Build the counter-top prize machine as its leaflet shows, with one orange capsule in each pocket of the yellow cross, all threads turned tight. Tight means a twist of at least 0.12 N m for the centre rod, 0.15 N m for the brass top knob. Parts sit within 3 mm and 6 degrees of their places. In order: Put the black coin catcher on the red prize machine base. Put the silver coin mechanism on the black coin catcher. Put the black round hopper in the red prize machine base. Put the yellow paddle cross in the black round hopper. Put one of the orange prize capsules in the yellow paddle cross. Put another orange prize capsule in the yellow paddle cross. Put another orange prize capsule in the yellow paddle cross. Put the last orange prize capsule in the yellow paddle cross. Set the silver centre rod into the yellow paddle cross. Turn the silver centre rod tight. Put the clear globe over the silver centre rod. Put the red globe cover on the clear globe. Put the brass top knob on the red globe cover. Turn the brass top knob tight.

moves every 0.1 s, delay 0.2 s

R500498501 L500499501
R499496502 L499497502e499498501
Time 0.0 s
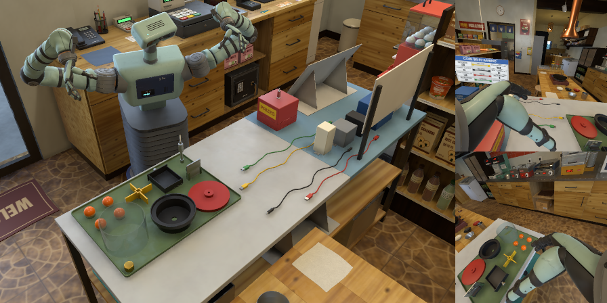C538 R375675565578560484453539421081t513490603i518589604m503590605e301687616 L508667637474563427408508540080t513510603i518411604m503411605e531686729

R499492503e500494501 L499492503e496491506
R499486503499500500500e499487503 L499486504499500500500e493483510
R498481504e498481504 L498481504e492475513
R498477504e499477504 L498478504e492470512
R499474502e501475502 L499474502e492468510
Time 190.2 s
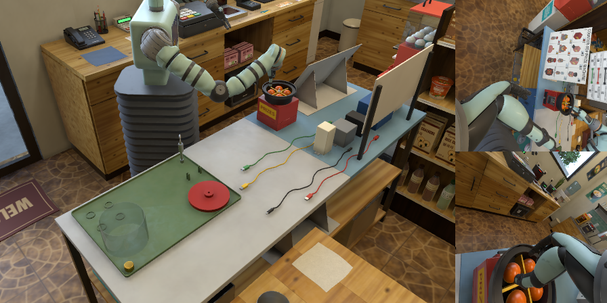C538 R555714654500600500517500599027t513512605i513566605m505537562e495696596 L502675748534508406461411478080t513510603i518411604m503410605e409669806

Rt500498501i501504501m500500504
Rt499491501i503511501m499503518
Rt500485500i504515500m499522536
Rt500482498i505518498m499544537
Ri505512498m501544523
Rt500492498m501528506
Ri502502499m501515499
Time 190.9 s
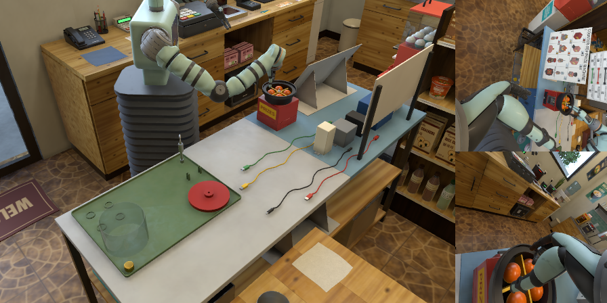C538 R555714654500600500517500599069t513495605i517585605m504566604e495696597 L502675748534508406461411478080t513510603i518411604m503410605e409669806

Rm501508499
hold
Ri500499501m500502500
hold
Ri500499500
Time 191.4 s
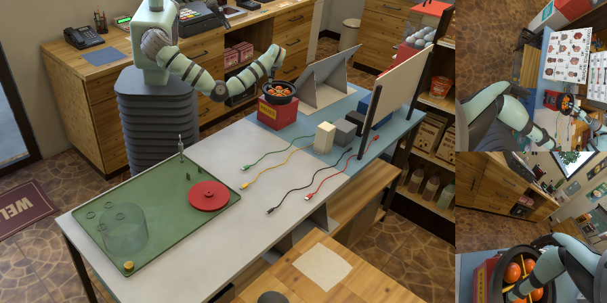C538 R555714654500600500517500599081t513490603i520589604m506589605e495696597 L502675748534508406461411478080t513510603i518411604m503410605e409669806

Ri500501500
R499498498
R496493491501500499500
R492489482503500497500
R486490468505500494500
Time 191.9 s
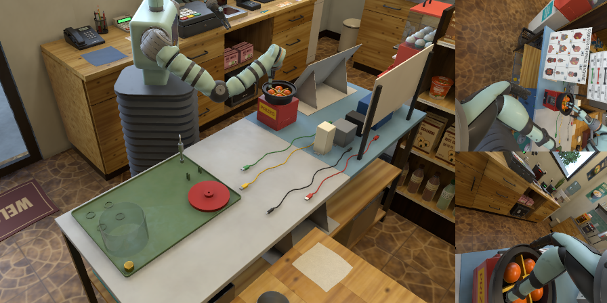C538 R555714653500600500517500599081t513490603i520588605m505589605e495696595 L502675748534508406461411478080t513510603i518411604m503410605e409669806

R480492456507499492500
R476495451507499492500e466517466
R475498451506499492500t500507501i500497501m500497500e463517469
R474500452505499492500t500513501i500491501m500491500e461515471
R472501453504499493500t500515501i500488500m500488500e459512473
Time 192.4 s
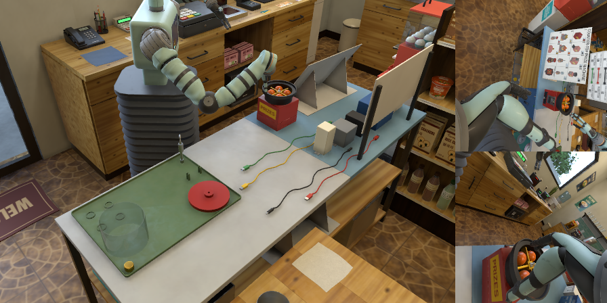C538 R546710633514598511515487598081t513490603i520588605m505589605e479704577 L501674748534508406461411478080t513510603i518411604m503410605e409669806

R470501455503499493500t500513500i500490499m500488500e458510476
R468502457502499493500t500513500i500491499m500488500e456508479
R466503458500499494500t500512500i500489500m500488500e455506481
R464504459499500495500t500507500i500488500m500488500e455503483
R462505462498500496500t500504500i500495500m500495500e454501485
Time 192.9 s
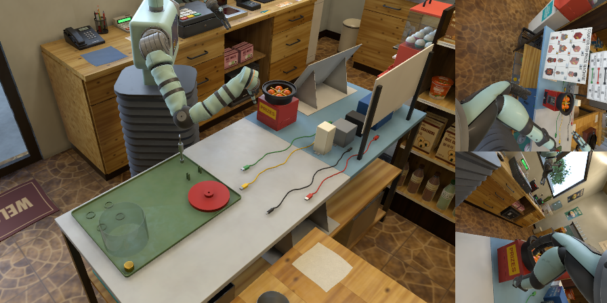C538 R531711609528594517511479597049t513511605i520572605m505572605e455709565 L502675748534508406461411478080t513510603i518411604m503410605e409669806

R460505465497499497500t500502500i500496500m500495500e455499488
R458505468495499499500t500503500i500499500m500499500e455496489
R457505471493500501500t500501500i500498500m500498500e454493491
R456506474492500503500t500502500m500498500e455489492
R454507476492500505500t500499500m500499500e455487493
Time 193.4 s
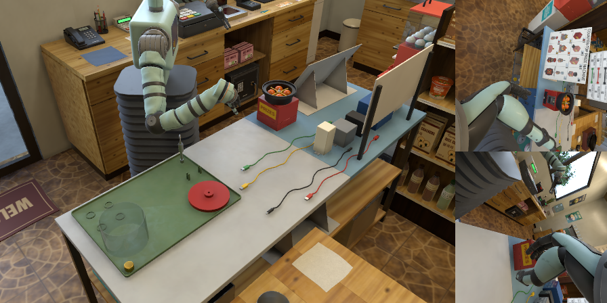C538 R510714589534593511510484598033t513517605i520563605m505563605e429709558 L501675748534508406461411478080t513510603i518411604m503410605e409669806

R453507479493500507500e457484494
R453507481493500510500t500499500e459480495
R453507483494499512500e461477496
R453508484497499514500e463475497
R454508485500499515500e466475498
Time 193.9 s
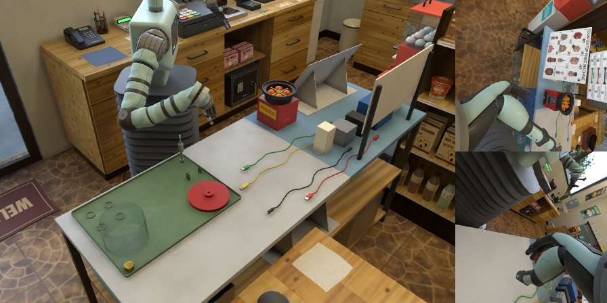C538 R484718576523597498511500599032t513517605i520562605m505561605e405700556 L501674748534508406461411478080t513510603i518411604m503410605e409669806

R457507486502499514500e470477500
R467507489502499510500
R478505493502500507500
R490502497
hold
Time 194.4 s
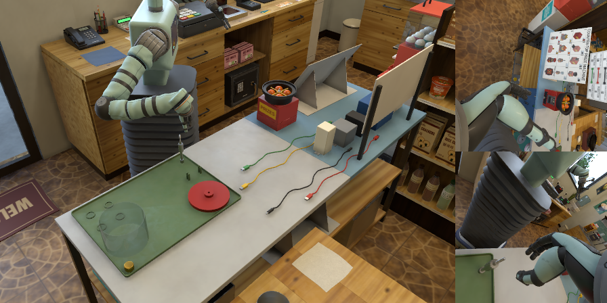C538 R461722570503600499509501600032t513517605i520562605m505561605e391690557 L501674748534508406461411478080t513510603i518411604m503410605e409669806

hold
hold
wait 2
R501500500
hold
hold
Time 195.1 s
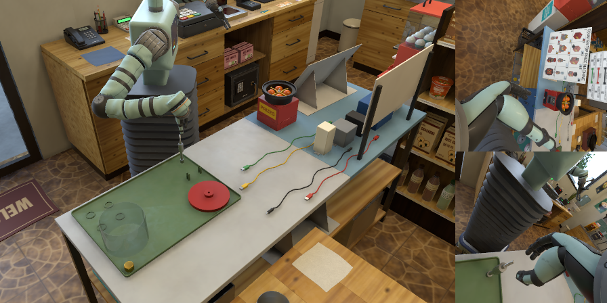C538 R460723569500600500509500600032t513517605i520562605m505561605e391690557 L501674748534508406461411478080t513510603i518411604m503410605e409669806

hold
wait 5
R495503501500499501500
R491509501
R491516501
R494521501
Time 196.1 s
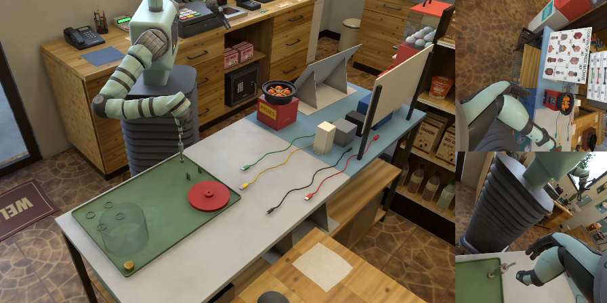C538 R458725569500600500508500600032t513517605i520562605m505561605e389690558 L501674748534508406461411478080t513510603i518411604m503410605e409669806

R498522500
R500521500e502517512
R500519500e502517512
R501517500500500500500
R501513500
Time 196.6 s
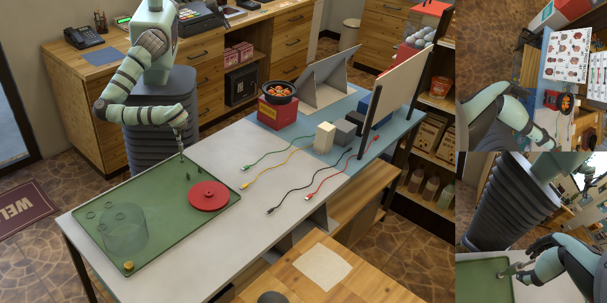C538 R456737569499600500508500600032t513517605i520562605m505561605e389699565 L501674748534508406461411478080t513510603i518411604m503410605e409669806

R500508500
R500504500
hold
hold
Rt500503500i500498500m500497500
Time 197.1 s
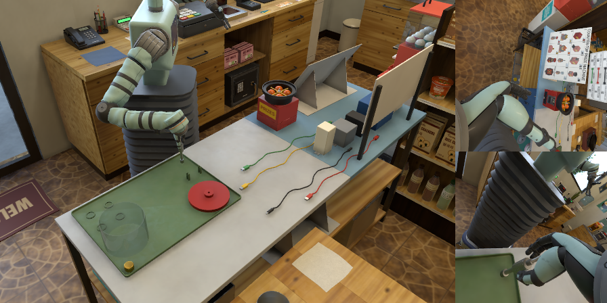C538 R456742570499600500508500600032t513517605i520562605m505561605e389702567 L501674748534508406461411478080t513510603i518411604m503410605e409669806

Rt500505500i500495500m500495500
Rt500505500m500495500
Rt500505500i500495500m500495500
Rt500504500i500495500m500495500
Rt500504500i500495500m500495500
Rt500504500i500495500m500495500
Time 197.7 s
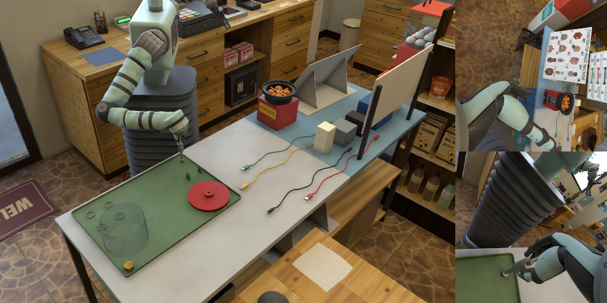C538 R456742570499600500508500600019t513523605i520555605m505554605e389702567 L501674748534508406461411478080t513510603i518411604m503410605e409669806

Rt499500500i500495500m500497500
Rt500503499i500499499m500499499
Rt500507498i499499499m500498499
Rt501508498
Ri499498500m500497499
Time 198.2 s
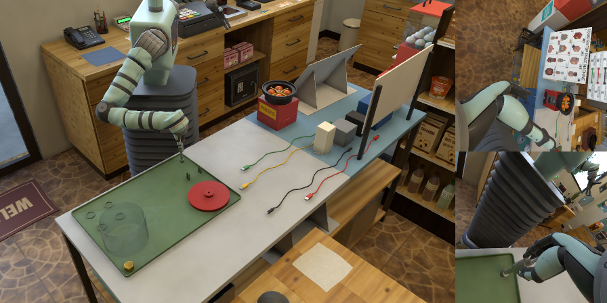C538 R456742570499600500508500600015t513524605i520552605m505552605e389702567 L501674748534508406461411478080t513510603i518411604m503410605e409669806

Rt500506499
Ri500497499
hold
hold
R500496500
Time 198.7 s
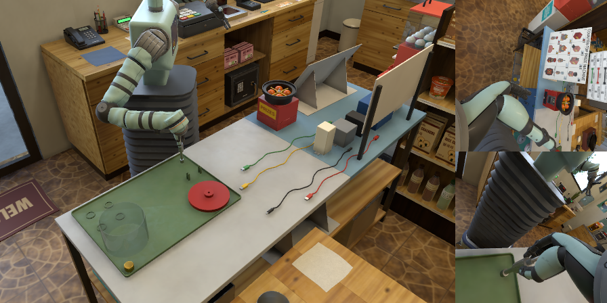C538 R456742570499600500508500600014t513525605i520552605m505552605e389702567 L501674748534508406461411478080t513510603i518411604m503410605e409669806

R501491500
R501480499
R503470500
R513463505502499500500e509480479
R525460509503498500500e522483474
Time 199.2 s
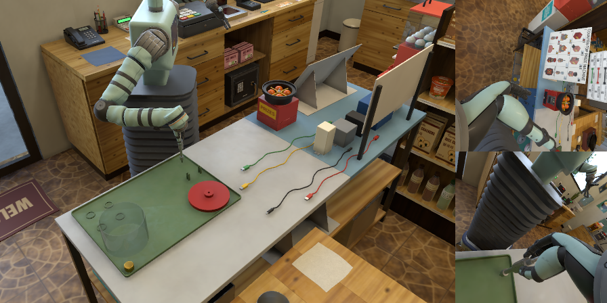C538 R457734570500600500508500600014t513525605i520552605m505552605e389696562 L501674748534508406461411478080t513510603i518411604m503410605e409669806

R535464513503498500500
R541470516503498500500
R543474518502497500500
R543476521502497499500
R542477523502498499500e550495487
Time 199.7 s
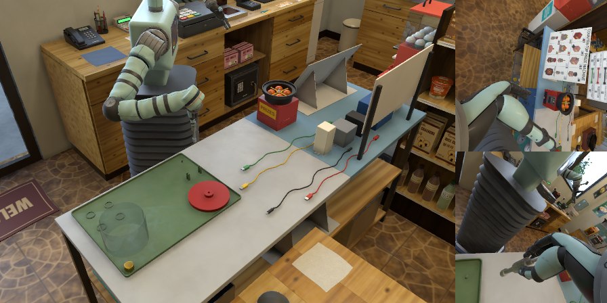C538 R475716577499600504503496600014t513525605i520552605m505552605e408687548 L501674748534508406461411478080t513510603i518411604m503410605e409669806

R542478524501497499500
R542479526501497499500
R542480528501498499500
R541481529501498499500e554497504
R541481529502497498500e554500509
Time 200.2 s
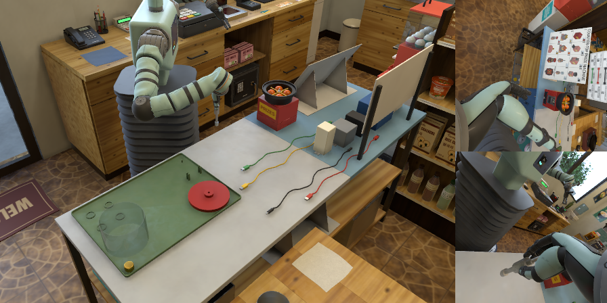C538 R498705591498600505498495600014t513525605i520552605m505552605e437682543 L501674748534508406461411478080t513510603i518411604m503410605e409669806

R540481530502497498500e553499513
R539482532501497499500e553498518
R539482533500497499500e552497522
R539482533500497498500
R538483534501497498500
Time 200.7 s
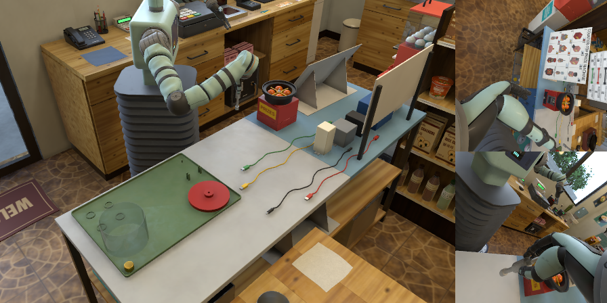C538 R520696608498600506492494599014t513525605i520552605m505552605e467680551 L502674748534508406461411478080t513510603i518411604m503410605e409669806

R537484535500496499500
R537485535500496499500
R537485535500496498500
R537486536500496498500
R536488537499496498500
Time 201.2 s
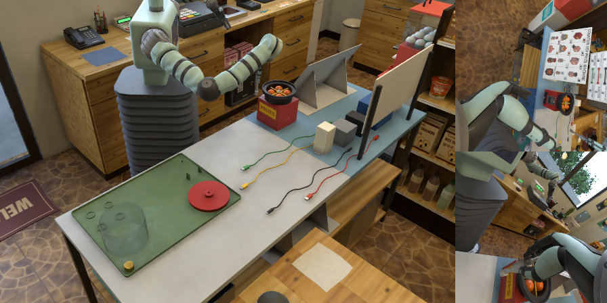C538 R541688627497600506485494599014t513525605i520552605m505552605e491674569 L502675748534508406461411478080t513510603i518411604m503410605e409669806

R536491538499496498500
R536495537498496498500
R533505535497496498500
R527515531497496497500
R516519520497497497500
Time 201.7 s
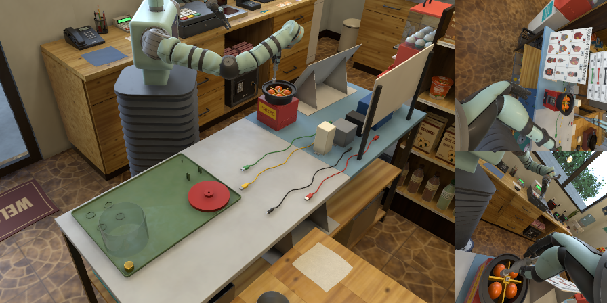C538 R561686647497600503477497597014t513525605i520552605m505552605e507664596 L502675748534508406461411478080t513510603i518411604m503410605e409669806

R506517508
R500510502
hold
R499499499
hold
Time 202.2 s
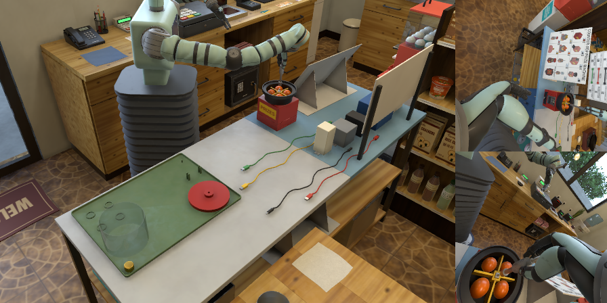C538 R566693653500600500475500597014t513525605i520552605m505552605e509664606 L502675748534508406461411478080t513510603i518411604m503410605e409669806

hold
hold
hold
R497498497
R496497497
